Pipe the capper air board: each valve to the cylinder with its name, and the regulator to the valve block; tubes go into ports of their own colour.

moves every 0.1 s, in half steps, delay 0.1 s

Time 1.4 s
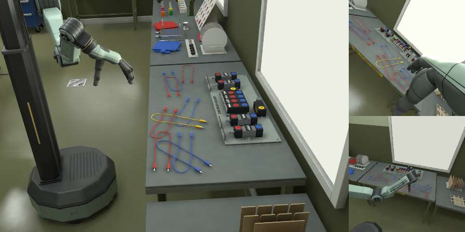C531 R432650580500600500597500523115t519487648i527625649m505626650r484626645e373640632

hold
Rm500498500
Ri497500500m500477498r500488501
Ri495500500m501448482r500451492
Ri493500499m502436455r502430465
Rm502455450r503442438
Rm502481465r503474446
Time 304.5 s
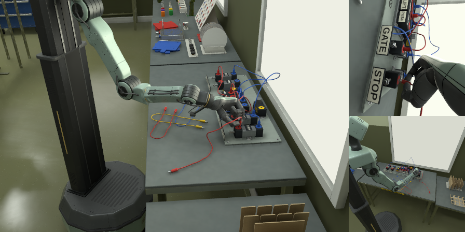C531 R567707578561557444571492570000t521542629i525566631m508554576r487552567e440684631

R496502506t502510495i502490494
Rt502511495i502488494
Rt502512494i502488493
hold
hold
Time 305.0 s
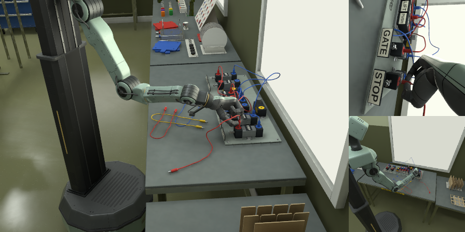C531 R566707579561557444571492570000t521542629i525566632m508554576r487552567e439684632

R498502501496500497500t503515493i503485491
R496502502495500494500t505523487i505478485m500500501r500499501
R496508502496500493500t505528482i506473480
R498516501500500496500t506529482i506473479
R498526501504500495500m500500499
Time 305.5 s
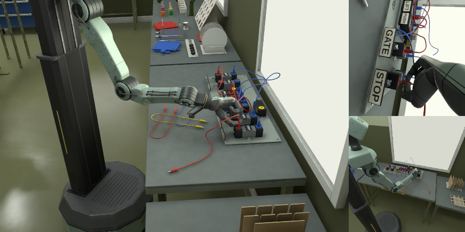C531 R566708579563553443571491570000t521543629i525566632m508554577r487551568e437685633

R498536501507500496500r500501499
R499542503507500496500i507472478
R500552504505500497500
R502542504504500500500
R502536504
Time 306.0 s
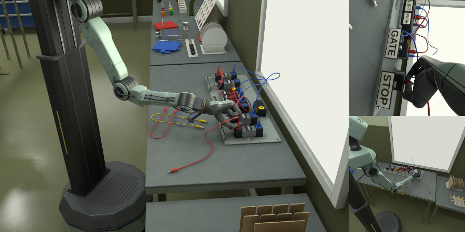C531 R565711579566551445570484569000t517544628i524567632m508554576r487552567e436686633

R504520503497498508500
R504504503492498511500
R504502503495500507500
R504502503
hold
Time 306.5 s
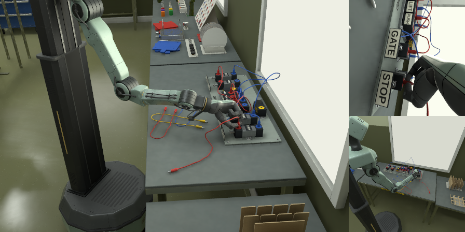C531 R566711579563553443571490570000t518543628i524566632m508554576r487552567e437686633

hold
R503500501
R503496501t508528482
Rt507521488i505480485m500499503r500499503
Rt504505496i501497494m500498508r500497508
Rt504494501i499509498m500499508r500498507
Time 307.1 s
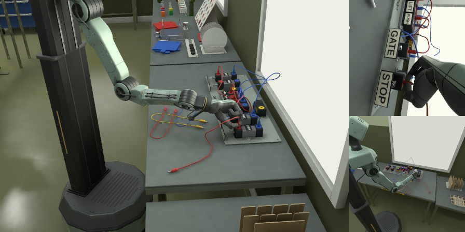C531 R566711579563553444571490570000t518543629i524566632m508554576r487552568e437686633

Rt504492501i499511499m500500506r500497508
Rt503492501i499511500r500499506
Rt501496500i500504500m500500503
R500498500t500500499m500500505
R496496502t499501500
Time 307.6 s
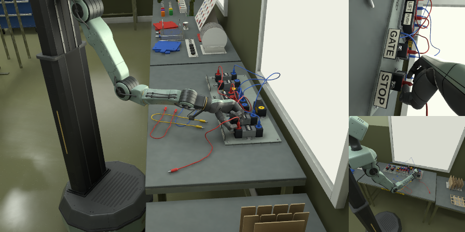C531 R566710580563553444571490570011t523535629i524578630m508552585r487548579e437686633

R482484509
R466470513502502499500i500499500
R443460493511512499500
R425458464520524499500
R420464444528536497500
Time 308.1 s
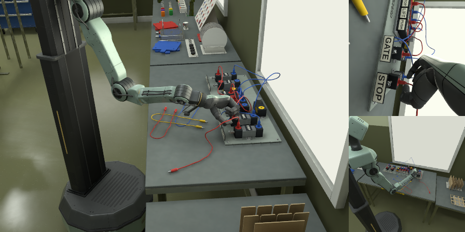C531 R558704580561555443573488567009t522536629i524577630m508553590r487548580e431688635

R422472434534542496500
R425478433538546496500
R428484434541550497500
R429488435541552497500
R430492437539552498500
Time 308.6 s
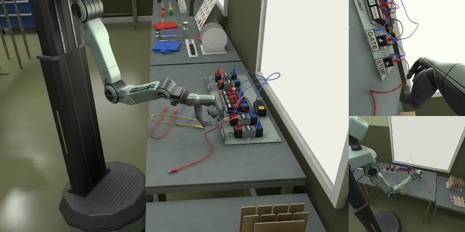C531 R536698564541572444591469527009t522536629i524576630m508553590r487548580e423691636

R431498439539552498500
R433500440541552497500
R433504440541552497500
R432506438541552497500
R431512439539552498500
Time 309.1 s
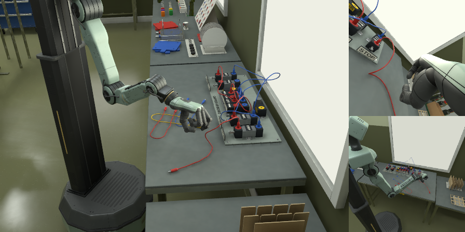C531 R516698548520590462589467469009t522536629i524576630m508553590r487548580e422690632

R428518438539552498500
R427526436541550497500
R423534434539548498500
R425542433535546498500
R433550435530540498500
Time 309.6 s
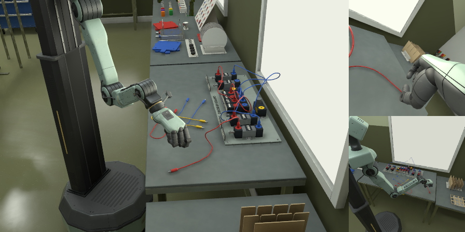C531 R496705532512599492561486422009t522536629i524576630m508553590r487548580e422687622

R456550448520526499500
R481544463509514500500
R495534478503506501500
R502520490
R503508496
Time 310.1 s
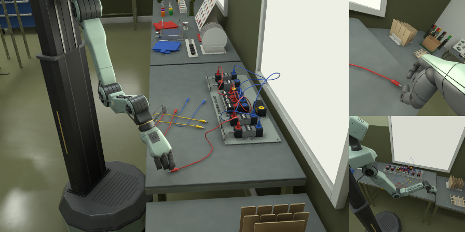C531 R486717520514599507543501410009t522536629i524576630m508553590r487548580e421684614

hold
R500500500
hold
hold
hold
R520520512t500499500i499501501
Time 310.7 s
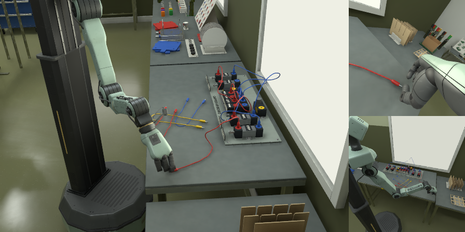C531 R486718519514599506543500410009t522536629i524576630m508553590r487548580e421684614

R536538522500502500500
R527530518i500501500
R510510506
hold
hold
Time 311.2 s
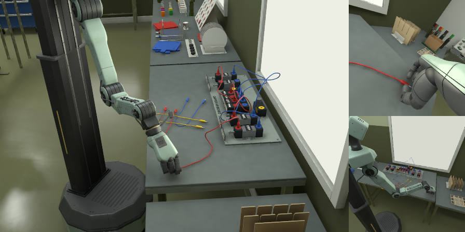C531 R491724523513599506542500409011t522535629i524578630m508553590r487548580e423685616

hold
R503516501
R505528502t500502500i500499500
R504522503t500505500i500495500
hold
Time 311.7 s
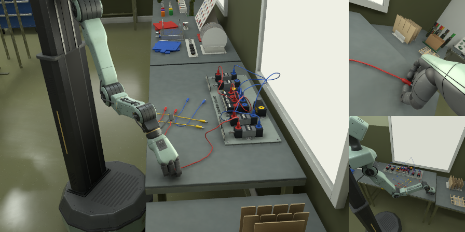C531 R492727523514599506542500409009t522536629i524577630m508553590r487548580e423685617

Ri500495500
Ri501495500
Ri501495500
Rt500501500i501495500
Rt500499500i499500500
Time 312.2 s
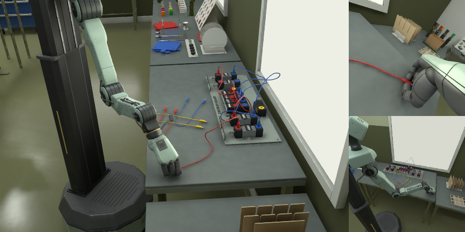C531 R492727523514599506542500409001t522540628i525569630m508553590r487548580e422685617

Rt500501499i500499499m500500499r500500499
Rt500503498i500497498m500500497r500500497
Rt501505498i501495498m500499496r500500496
R498494501i501496498m500500496
R497484499t501505499i501495499m500500496r500500497
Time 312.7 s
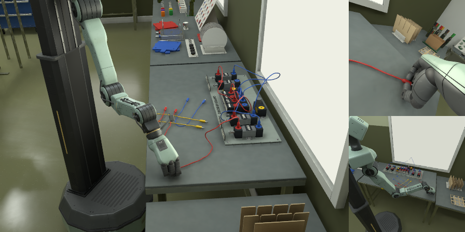C531 R491727523514599506542500409000t522541627i525567630m508552586r487548576e422685617

R491476496m500500496r500500497
R485470492m500500496r500500497
R479472490t501506498i501494497m500500496r500501497
R478474489m500500496r500501497
R486484494
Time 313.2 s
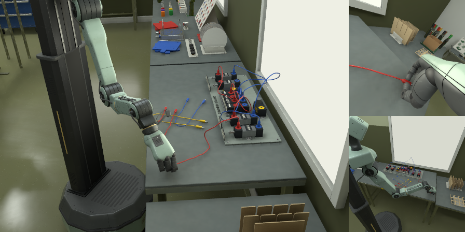C531 R488721521514599506542500409000t522541628i525567631m508552580r487549572e422685616

Rm500501497r500501497
hold
hold
R505476504t501509496i501492496r500501499
R506452508500496500500t501511495i502490494
